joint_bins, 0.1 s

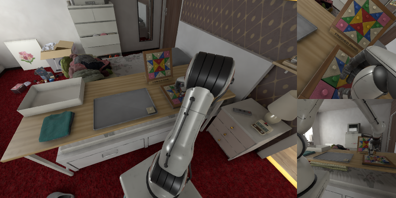R joints 58 22 105 41 40 -96, 477 -455 87, 3 -2 -100, 98 -21 3, 21, tips 21 46 177, 34 88 178, 9 88 178, -14 57 94, -30 55 84. Torso joints 460. Base. Camera 10 114 728, 60 -35 -72, -50 -86 0

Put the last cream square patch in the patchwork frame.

124 121 138 132 128 122 40 128 128 128 128 128 128 128 128 128 128 128 128 128 128 128 128 128 128 128
